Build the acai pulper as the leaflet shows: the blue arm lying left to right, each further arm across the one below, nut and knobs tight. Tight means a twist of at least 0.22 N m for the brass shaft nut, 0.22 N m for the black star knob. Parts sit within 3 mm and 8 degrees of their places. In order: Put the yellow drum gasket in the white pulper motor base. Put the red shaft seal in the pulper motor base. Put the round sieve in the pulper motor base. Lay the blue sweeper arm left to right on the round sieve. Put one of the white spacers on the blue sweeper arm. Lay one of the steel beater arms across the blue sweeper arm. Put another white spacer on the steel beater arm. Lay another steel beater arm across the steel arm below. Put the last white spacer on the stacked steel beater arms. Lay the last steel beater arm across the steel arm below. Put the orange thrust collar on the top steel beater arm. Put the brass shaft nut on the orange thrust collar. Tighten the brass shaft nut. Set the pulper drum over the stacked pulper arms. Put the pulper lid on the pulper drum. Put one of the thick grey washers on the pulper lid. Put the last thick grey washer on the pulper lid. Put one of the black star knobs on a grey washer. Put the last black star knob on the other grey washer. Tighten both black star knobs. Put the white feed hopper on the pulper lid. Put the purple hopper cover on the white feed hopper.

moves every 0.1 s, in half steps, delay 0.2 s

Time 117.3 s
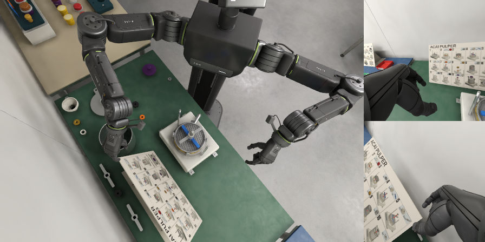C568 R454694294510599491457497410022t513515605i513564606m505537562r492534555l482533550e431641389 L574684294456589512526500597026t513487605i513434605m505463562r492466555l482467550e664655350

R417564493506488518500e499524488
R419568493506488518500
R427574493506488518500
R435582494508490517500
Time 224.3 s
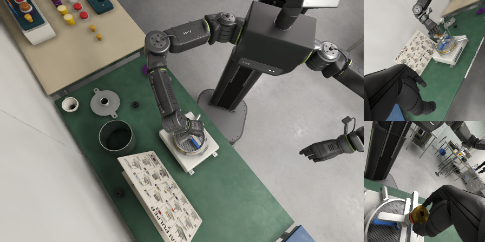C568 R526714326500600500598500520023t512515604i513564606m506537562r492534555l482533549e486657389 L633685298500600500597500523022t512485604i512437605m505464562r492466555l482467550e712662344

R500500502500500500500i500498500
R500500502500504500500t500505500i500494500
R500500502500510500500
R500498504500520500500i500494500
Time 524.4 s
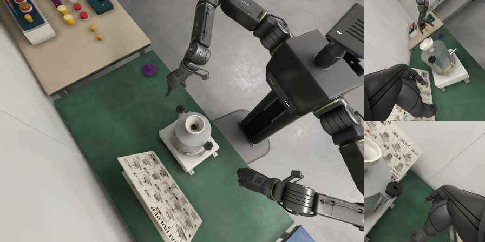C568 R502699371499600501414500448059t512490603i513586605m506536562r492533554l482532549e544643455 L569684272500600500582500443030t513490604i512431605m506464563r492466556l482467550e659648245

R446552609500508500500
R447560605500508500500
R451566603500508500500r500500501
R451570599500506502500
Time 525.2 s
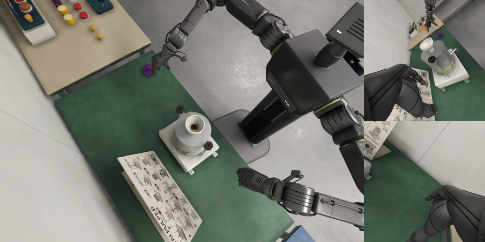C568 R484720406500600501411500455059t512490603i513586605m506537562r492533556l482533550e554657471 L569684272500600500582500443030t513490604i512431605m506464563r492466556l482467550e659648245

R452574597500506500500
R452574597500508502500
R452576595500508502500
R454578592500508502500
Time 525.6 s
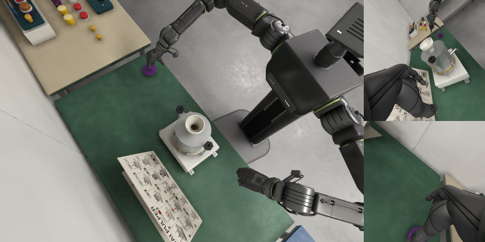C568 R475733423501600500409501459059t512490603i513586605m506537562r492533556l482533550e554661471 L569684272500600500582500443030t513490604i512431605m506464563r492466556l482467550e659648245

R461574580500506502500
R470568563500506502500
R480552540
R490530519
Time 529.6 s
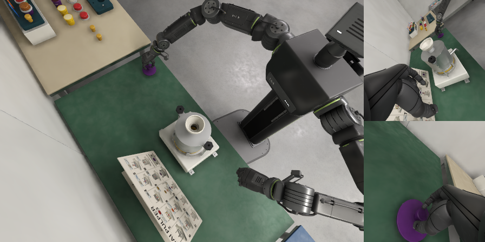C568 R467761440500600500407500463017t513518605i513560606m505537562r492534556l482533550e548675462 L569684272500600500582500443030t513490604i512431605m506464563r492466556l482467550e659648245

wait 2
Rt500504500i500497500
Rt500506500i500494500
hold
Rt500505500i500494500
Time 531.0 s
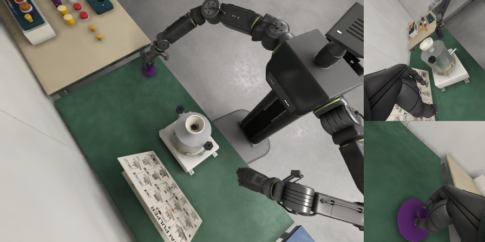C568 R466761440500600500407500463008t513524604i513553605m506537559r492534553l482533548e548675462 L569684272500600500582500443030t513490604i512431605m506464563r492466556l482467550e659648245

R504494500
R504474496m500500497r500500498l500500498
R507450489500498500500
R518424472500496500500
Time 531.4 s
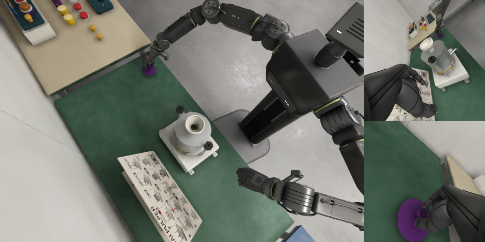C568 R467761440500600500407500463008t513524604i513553605m506537557r492534551l482533546e548675462 L569684272500600500582500443030t513490604i512431605m506464563r492466556l482467550e659648245

R530408451500494500500m500500498r500501498l500501498
R540400430500494500500
R545398418500494500500
R548400411500494500500
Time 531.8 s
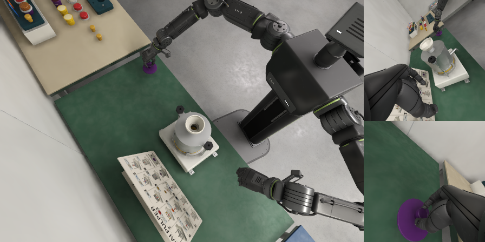C568 R470747433500600501408500461008t513524604i513553605m506537554r492534548l482534544e551665468 L569684272500600500582500443030t513490604i512431605m506464563r492466556l482467550e659648245

R548402407500494500500m500501499r500501499l500501499
R550404407500494498500
R550406405500494498500
R550406407500494498500
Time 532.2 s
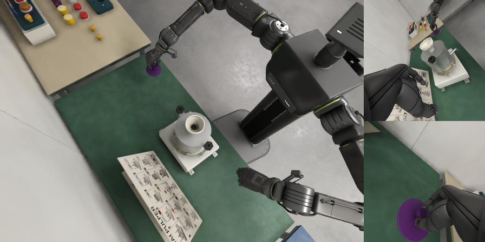C568 R477732420499600501409499458008t513524604i513553605m506537553r492535548l482535543e554662471 L569684272500600500582500443030t513490604i512431605m506464563r492466556l482467550e659648245

R550406407500492500500
R550404407500492500500
R550404405500492500500
R552408403500494498500e471462464
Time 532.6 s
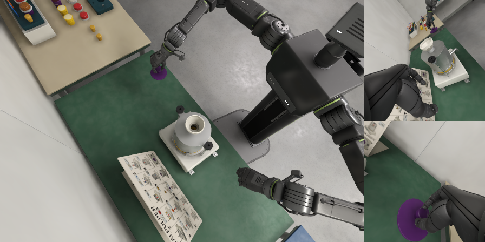C568 R485716404499600501411500455008t513524604i513553605m506538553r492535547l482535543e554659471 L569684272500600500582500443030t513490604i512431605m506464563r492466556l482467550e659648245

R553412401500494498500
R555418399500494498500
R557424396500492498500
R557432392500492500500
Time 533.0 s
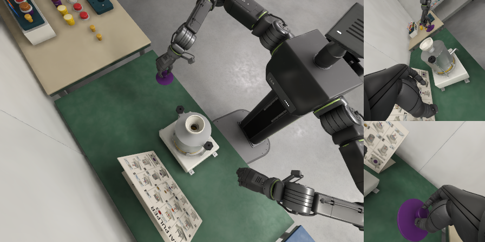C568 R493701387499600501413500452008t513524604i513553605m506538553r492535547l482535543e550653466 L569684272500600500582500443030t513490604i512431605m506464563r492466556l482467550e659648245

R558438390500492500500e463444423
R560446386500494500500e464442415
R562448386500494500500e468444409
R562452384500494500500e471452402
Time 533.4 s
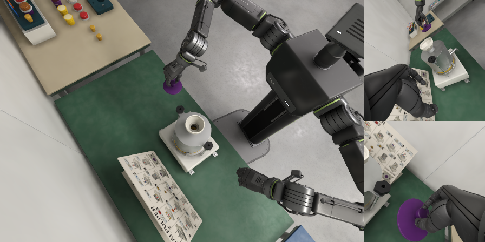C568 R503690369499600501415500448008t513524604i513553605m506538553r492535547l482535543e544646456 L569684272500600500582500443030t513490604i512431605m506464563r492466556l482467550e659648245

R562452384498494500500e477454398
R562454386498494500500e485452395
R562456386498492500500e494450392
R562470386e498458388
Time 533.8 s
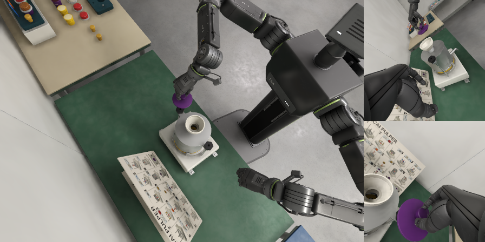C568 R515680346499600501417500445008t513524604i513553605m506538553r492535547l482535543e538634435 L569684272500600500582500443030t513490604i512431605m506464563r492466556l482467550e659648245

R560490390500494500500e500472390
R545522418500494500500e496496416
R528544451498494500500e493514446
R513542483
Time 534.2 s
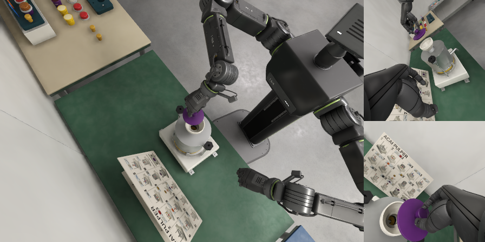C568 R523677329499600502418501442008t513524604i513553605m506538553r492535547l482535543e538629421 L569684272500600500582500443030t513490604i512431605m506464563r492466556l482467550e659648245

hold
hold
R502500502
hold
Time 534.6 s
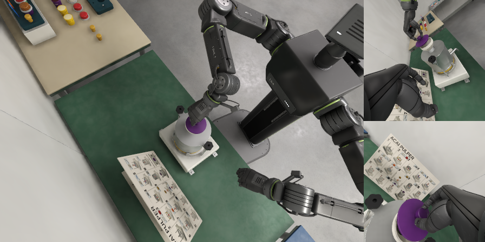C568 R526683325499600501420500440008t513524604i513553605m506538553r492535547l482535543e537630414 L569684272500600500582500443030t513490604i512431605m506464563r492466556l482467550e659649245

hold
hold
hold
R501498508
R501498508
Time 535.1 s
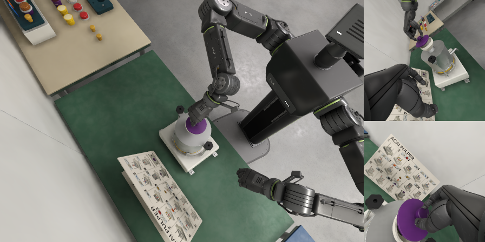C568 R526684324499600501420500440008t513524604i513553605m506538553r492535547l482535543e537631414 L569684272500600500582500443030t513490604i512431605m506464563r492466556l482467550e659649245

hold
Rt502514496r499501499
R500500504
hold
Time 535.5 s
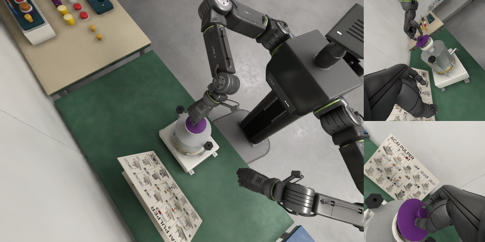C568 R526684325499600501420500440008t513524604i513553605m506538553r492535547l482535543e537631414 L569684272500600500582500443030t513490604i512431605m506464563r492466556l482467550e659649245

hold
R501502508
R503506514502500500500
R503516514
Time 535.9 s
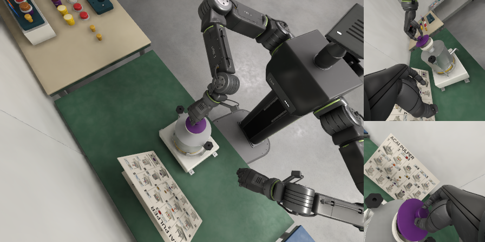C568 R526684325499600501420500440008t513524604i513553605m506538553r491536547l482536542e537631415 L569684272500600500582500443030t513490604i512431605m506464563r492466556l482467550e659649245

R503522512
R501526508
R501522506
R502516504
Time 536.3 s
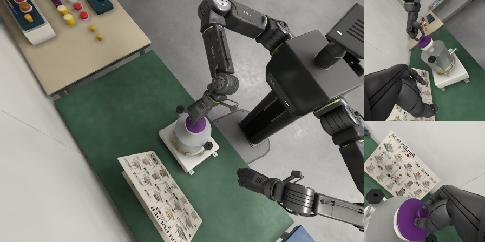C568 R526687327499600502420501440008t513524604i513553605m506538553r491536547l482536542e536632416 L569684272500600500582500443030t513490604i512431605m506464563r492466556l482467550e659649245

hold
hold
hold
hold
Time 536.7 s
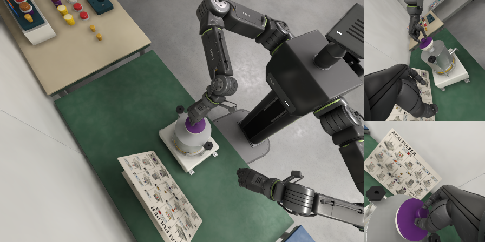C568 R526689327499600502420501440008t513525604i513553605m506538553r491536547l482536542e536633415 L569684272500600500582500443030t513490604i512431605m506464563r492466556l482467550e659649245

Rt501510497i501490497
Rt500504499i500497499
Rt500499500i500501500
Rt500499500i500501500
Rt500498500i500502500
Rt500498500i500502500
Rt500495500i500505500m500500501r500499501l500499501
Rt500496500m500499505r501497503l501497502
Rm500498506r500499504l501498504
Rm500499506r500499503l501499505
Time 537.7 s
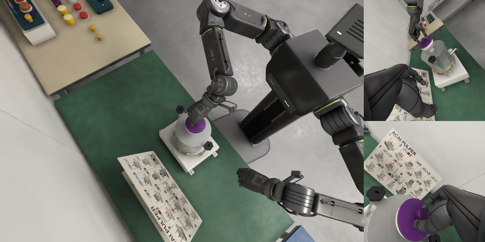C568 R526689327500600502420501440015t513520604i513558605m506538553r491535547l481535543e536633415 L569684272500600500582500443030t513490604i512431605m506464563r492466556l482467550e659649245

Rm500500505r500500505l500500504
Rl500500503
R500496504m500500503r500500504
R500478504r500500502l500500501
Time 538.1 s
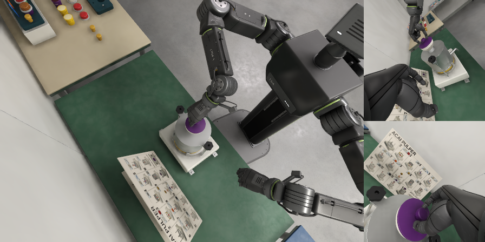C568 R526689327499600502420501440018t513518604i513560605m506536560r492534552l482533548e536633415 L569684272500600500582500443030t513490604i512431605m506464563r492466556l482467550e659649245

R501458506l500500501
R498434522e512472525
R494424545e514470547
R487438575e515480577
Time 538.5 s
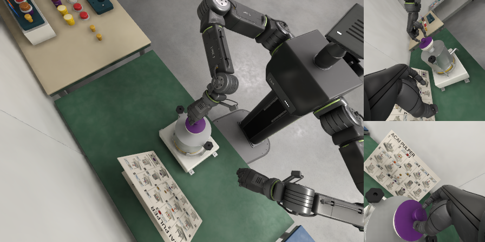C568 R526685327499600502420501440018t513518604i513560605m506536562r492534555l482533549e536632416 L569684272500600500582500443030t513490604i512431605m506464563r492466556l482467550e659649245

R483464602
R479494618
R477514623
R477524623500500498500
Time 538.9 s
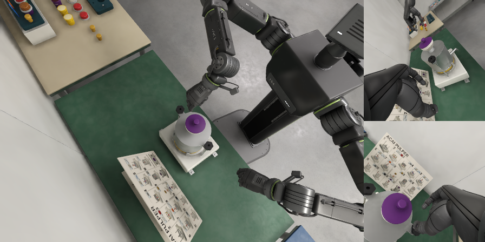C568 R523676340499600501420500440018t513518604i513560605m506536563r492534555l482533550e539629427 L569684272500600501582500443030t513490604i512431605m506464563r492466556l482467550e659649245

R479528622e532546616
R479528622e540550613
R481528618500500500500e548550604
R483524604
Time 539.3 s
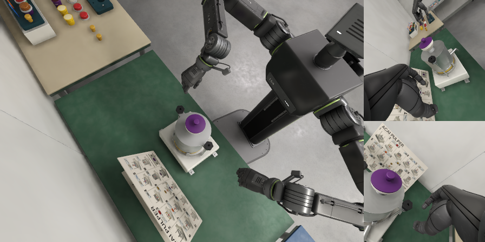C568 R519680360500600501420500440018t513518604i513560605m506536563r492534555l482533550e542636448 L569684272500600501582500443030t513490604i512431605m506464563r492466556l482467550e659649245

R486520586
R491512553
R496506526
hold
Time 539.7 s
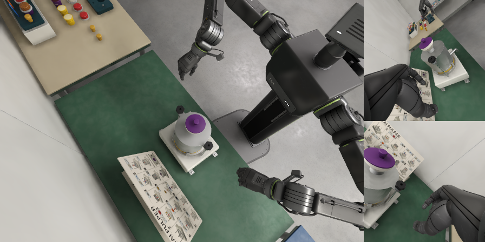C568 R516684378499600500420500440018t513518604i513560605m506536563r492534555l482533550e552645466 L569684272500600500582500443030t513490604i512431605m506464563r492466556l482467550e659649245

hold
hold
hold
hold
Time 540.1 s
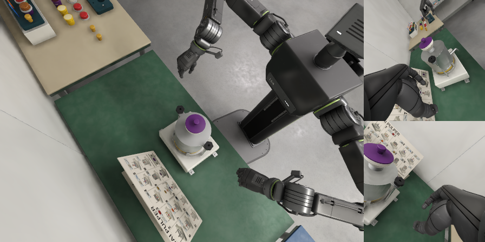C568 R516684379500600501420500440018t513518604i513560605m506536563r492534555l482533550e552646467 L569684272500600500582500443030t513490604i512431605m506464563r492466556l482467550e659649245

hold
R502498500
hold
hold
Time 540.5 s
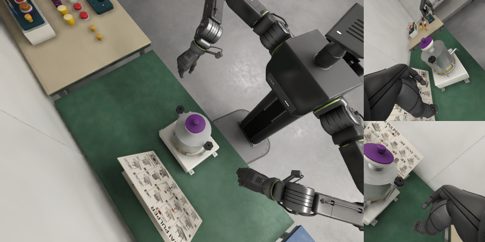C568 R516684379500600501420500440018t513518604i513560605m506536563r492534555l482533550e552646467 L569684272500600500582500443030t513490604i512431605m506464563r492466556l482467550e659649245

hold
hold
hold
hold
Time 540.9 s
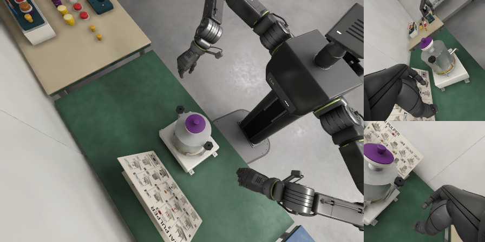C568 R516684379500600501420500440018t513518604i513560605m506536563r492534555l482533550e552646467 L569684272500600500582500443030t513490604i512431605m506464563r492466556l482467550e659649245

done
